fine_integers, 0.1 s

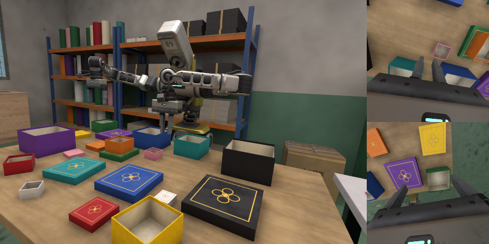R 374 -353 995, 0 0 -100, 0 -100 0, 110. L 455 166 924, 1 0 -100, 7 -100 0, 22. Base. Camera 1043 552 1097, -87 -46 -19, -48 88 5
37377,-35295,99542,-31401,4,5,11000,45499,16604,92416,31385,1166,114,2187,0,0,0

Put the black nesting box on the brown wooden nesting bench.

37352,-35297,99561,-31412,8,5,11000,43509,21904,92916,31393,1029,-23,2187,-18,1,0
